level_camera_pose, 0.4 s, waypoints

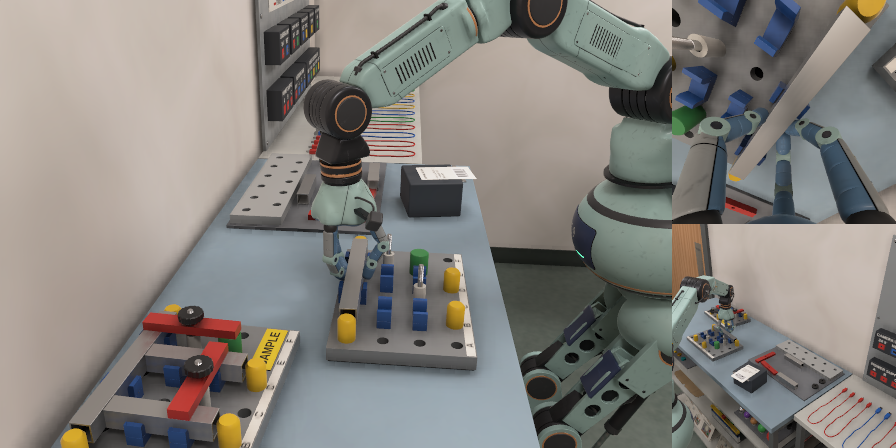R 17 460 848, 6 100 -1, -100 6 4, 18, tips 0 -28 147, 3 7 146, -13 7 143. Base. Camera 1370, 0 41 91, 100 0 0
R504615462506600499400506504018t500500500i500500500m500500500 B500500500

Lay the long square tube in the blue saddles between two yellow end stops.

R504615462506600499400506504003t500504499i499497499m500499500
